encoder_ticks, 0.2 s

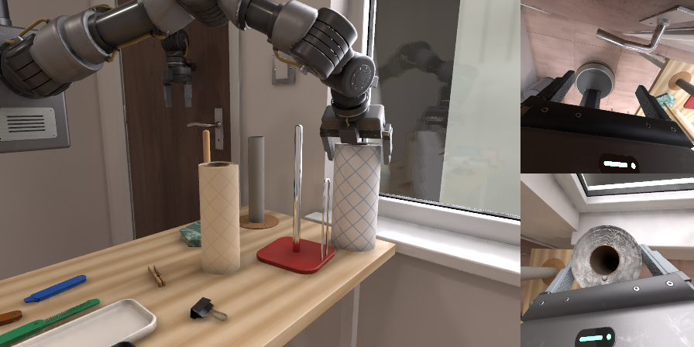R joints 129 53 135 58 57 27 143, 512 -745 199, 60 15 -79, 24 -97 0, 108. L joints 124 -13 -108 62 -84 41 162, 532 -49 316, 0 0 -100, 0 -100 0, 110. Torso joints 683. Camera -158 -1075 302, 72 66 -19, 68 -74 0
3521,2647,3580,2712,2698,2359,3678,108,3457,1897,819,2757,1096,2514,3897,110,683

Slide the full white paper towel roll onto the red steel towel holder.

3499,2648,3601,2705,2690,2351,3677,108,3457,1898,821,2759,1096,2513,3898,110,683
